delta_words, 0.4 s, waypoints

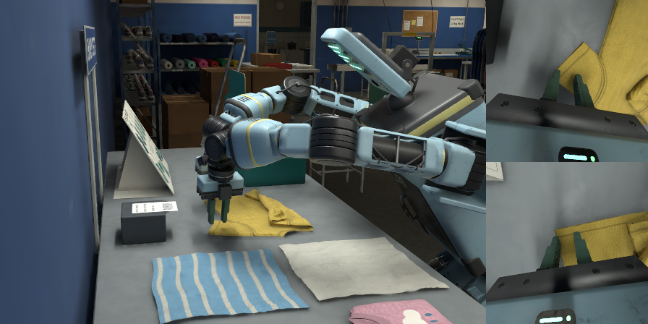R -91 478 1529, -9 96 25, 91 -2 42, 25. L -66 474 1291, -8 98 17, 92 1 39, 25. Base. Camera 515, 0 24 97, 100 0 0

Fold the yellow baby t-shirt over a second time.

R left 3 down 23 away 8 tipaway 0 L down 23 away 3 ccw 2
